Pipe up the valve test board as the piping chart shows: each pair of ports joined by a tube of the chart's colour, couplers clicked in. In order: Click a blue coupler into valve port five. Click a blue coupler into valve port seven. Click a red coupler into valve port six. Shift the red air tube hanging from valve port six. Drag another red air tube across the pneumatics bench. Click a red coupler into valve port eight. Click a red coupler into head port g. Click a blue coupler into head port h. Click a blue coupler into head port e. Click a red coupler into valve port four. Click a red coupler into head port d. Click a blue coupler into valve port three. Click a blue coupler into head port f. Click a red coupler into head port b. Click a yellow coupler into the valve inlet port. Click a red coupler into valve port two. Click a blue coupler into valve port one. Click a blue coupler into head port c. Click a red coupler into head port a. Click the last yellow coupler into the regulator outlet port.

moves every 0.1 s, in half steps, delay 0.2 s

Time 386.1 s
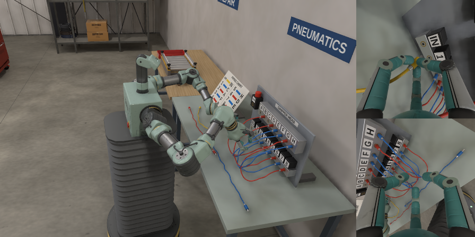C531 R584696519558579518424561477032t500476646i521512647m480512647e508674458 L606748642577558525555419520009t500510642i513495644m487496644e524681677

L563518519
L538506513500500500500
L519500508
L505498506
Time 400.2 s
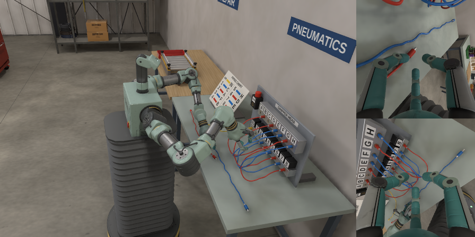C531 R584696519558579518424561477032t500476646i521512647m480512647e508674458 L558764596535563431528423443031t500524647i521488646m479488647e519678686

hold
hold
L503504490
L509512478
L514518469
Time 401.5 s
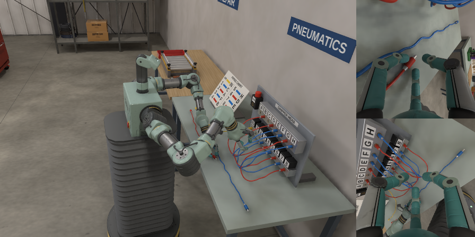C531 R584696519558579518424561477032t500476646i521512647m480512647e508674458 L562770590534563431528423443031t500524647i521488646m479488647e523685679

L498504501t500498500i498501500m502501500
L498506501t500496499i496502499m505503498
L498510501t500497500i498501500m503502500
L498510501t500498499i498501499m503502499
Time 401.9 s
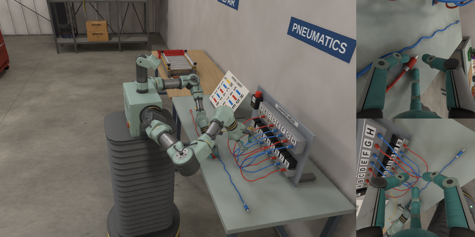C531 R584696519558579518425561477032t500476646i521512647m480512647e508674458 L562772590534563431528423443026t500521646i518490646m482490646e523686679

L498510501t500493497i492505496m508505496
Lt500499500i499500500m501501500
Lt500495499i494503498m506503498
Lt500492496i488506494m512506494
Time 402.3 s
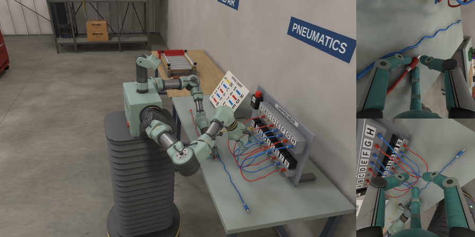C531 R584696519558579518425561477032t500476646i521512647m480512647e508674458 L562773590534563431528423443017t500517645i515492644m486493644e523688679

hold
Lt500494497i488505494m513505493
Lt500496498i486505493m514505492
L498488501
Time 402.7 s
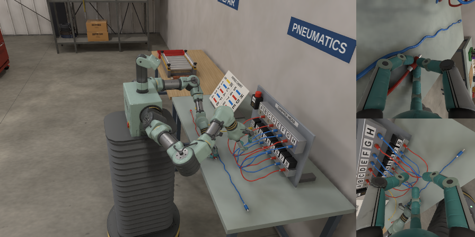C531 R584696519558579518424561477032t500476646i521512647m480512647e508674458 L562774590534563431528423443010t500510642i514495644m487496644e523688679

L498478501
L498466501t500497499m514504493
L498456501i486504493
L498450501
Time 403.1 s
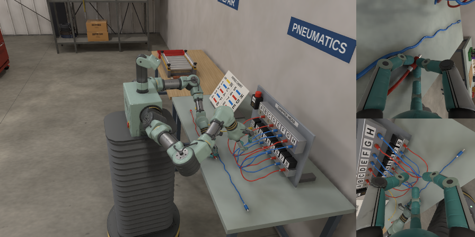C531 R584696519558579518424561477032t500476646i521512647m480512647e508674458 L562772590534563431528423443009t500510642i514495644m487496644e523686679

L498450501
L496462501
Lm515503492
hold
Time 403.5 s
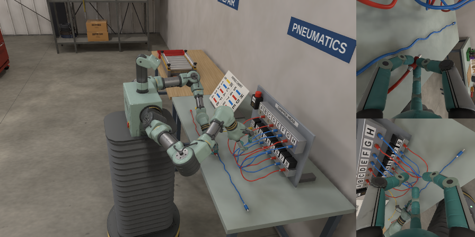C531 R584696519558579518425561477032t500476646i521512647m480512647e508674458 L562764590534563431528423443009t500510642i514495644m487496644e523679679

L498494501
hold
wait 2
L497474503i485503492
L497450510500496500500
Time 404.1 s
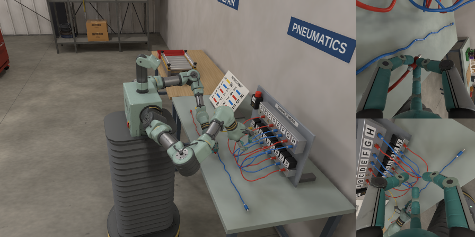C531 R584696519558579518424561477032t500476646i521512647m480512647e508674458 L561763590534563431528423443009t500510642i514495644m487496644e522678679

L497426522497484503500m515503492
L497416537491472508500e476434530
L498414549488462511500e468438545
L499414558483458514500e461444553
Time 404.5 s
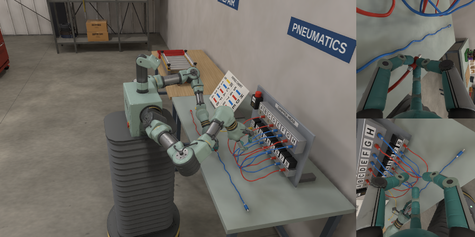C531 R584696519558579518424561477032t500476646i521512647m480512647e508674458 L562756591537563432531423445009t500510642i514495644m487496644e521670681

L497416564483456514500e457446554
L499416566481456513500e452446555
L500416571482456511500m515502492
L505418575480458511500
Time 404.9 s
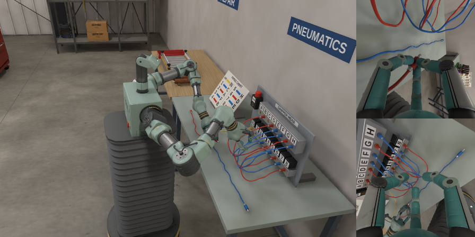C531 R584696520558579519425561477032t500476646i521512647m480512647e508674458 L562743600547561436547421460009t500510642i514495644m487496644e514661690

L514424579478458510500t500498499
L527432583478458510500
L544448584476458510500
L561462583476458510500i484503492
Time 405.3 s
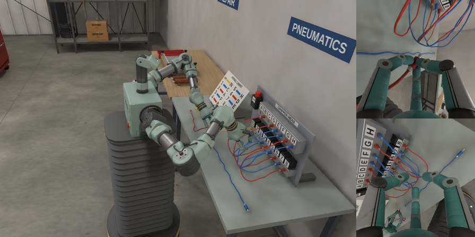C531 R584696519558579519425561477032t500476646i521512647m480512647e508674458 L565730614559557443560422484009t500510642i514495644m488495644e505654699

L575484577474458509500m516502492
L585500572475458507500
L588520562473458506500
L588532556474458505500
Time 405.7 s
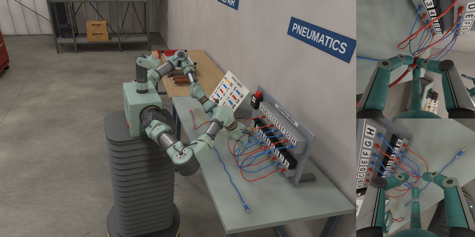C531 R584696519558579518425561477032t500476646i521512647m480512647e508674458 L576726626569553450565425509009t500509642i514495644m488495644e501657705

L583548544472460504500
L578558534470460503500
L572566524470460503500
L569568514470460503500
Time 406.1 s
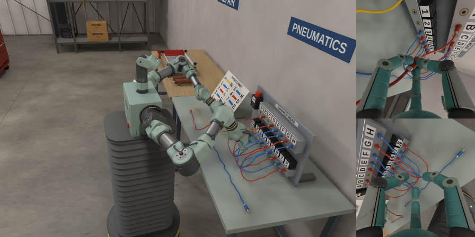C531 R584696519558579518424561477032t500476646i521512647m480512647e508674458 L589731633576549458563429531009t500509642i514495644m488495644e504670706

L565568505468462501500
L564568496468462501500
L569566487473468500500i484502492
L576564475477474499500
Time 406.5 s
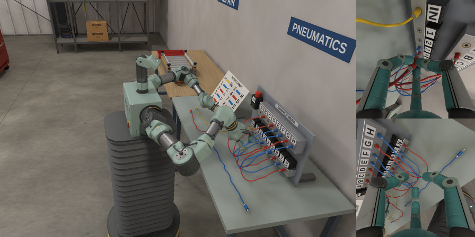C531 R584696519558579518424561477032t500476646i521512647m480512647e508674458 L602743636584544468554439558009t500509642i514495644m488495644e508689703

L590556458486484498500
L597546442
L592528430
L577514425t500499500
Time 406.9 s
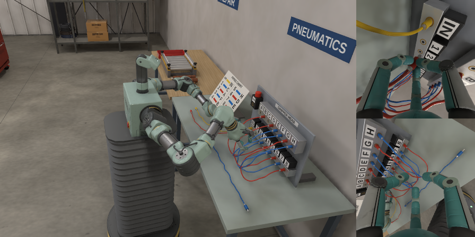C531 R584696520558579518425561477032t500476646i521512647m480512647e508674458 L613752632587541473547445569009t500509642i514494644m488495644e515702690

L554502433i483502492
L533496447i483502491
L514494469
Lt500499499
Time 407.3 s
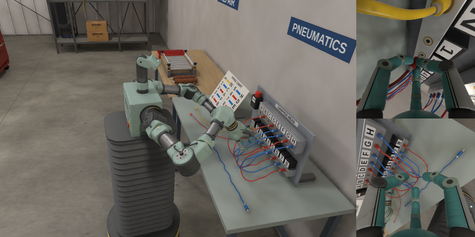C531 R584696519558579518424561477032t500476646i521512647m480512647e508674458 L626755621588540473546445569009t500510642i514494644m488495644e522704675

L499496496
hold
hold
hold
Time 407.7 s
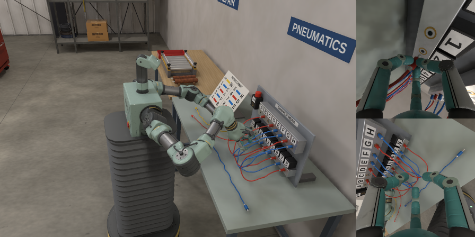C531 R584696520558579518425561477032t500476646i521512647m480512647e508674458 L627755618588540474546445569009t500510642i514494644m488495644e523704673

Lt500499500
hold
hold
hold
Li482502491
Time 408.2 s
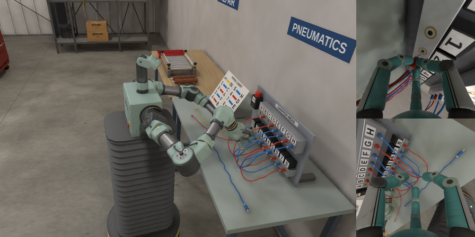C531 R584696519558579518424561477032t500476646i521512647m480512647e508674458 L627755617588540473546445569009t500510642i514494644m488495644e523704673

hold
hold
hold
hold
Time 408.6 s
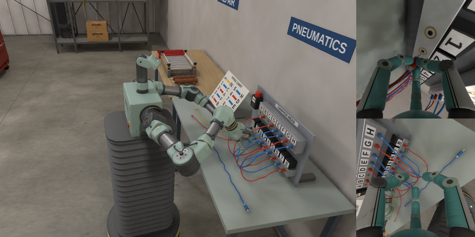C531 R584696519558579518425561477032t500476646i521512647m480512647e508674458 L627755618588540473546445569009t500510642i513494644m488495644e523704673

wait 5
Lm517502492
hold
Lm517502491
Lt501500500
hold
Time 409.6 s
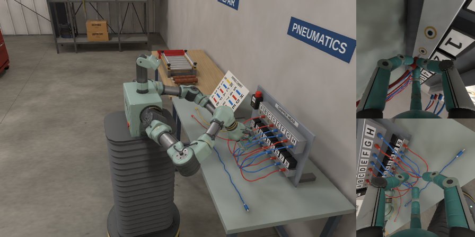C531 R584696519558579518425561477032t500476646i521512647m480512647e508674458 L627755618588540473546445569009t500510642i513494644m488495644e523704673

hold
hold
Li482503490
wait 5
L504496501499496502500
L512496502499492502500
L518496503499492502500
L517496505
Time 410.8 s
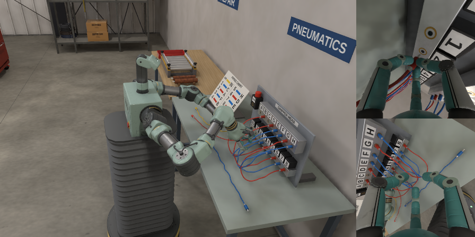C531 R584696520558579518425561477032t500476646i521512647m480512647e508674458 L628755618588541475546445570009t500510642i513494644m488495644e523704672

L513496506
L509496505
L507496504i481502490
hold
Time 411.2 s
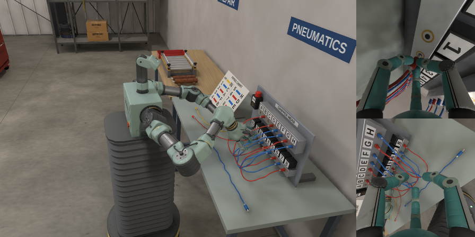C531 R584696519558579518424561477032t500476646i521512647m480512647e508674458 L631755618588541477544446571009t500510642i513494644m488495644e524704669

L503496503
Lt500501500i483502491
hold
hold
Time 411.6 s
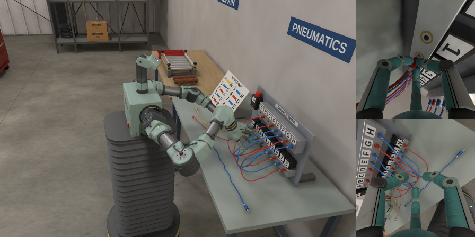C531 R584696519558579518425561477032t500476646i521512647m480512647e508674458 L631755618588541476545446571009t500510642i513493644m487495644e524704668

Li482503491
hold
L501496502t500495498i477507486m522506487
L507496504t500494497i476507485m523506485
L511496505m524506485
L515496507i475507485
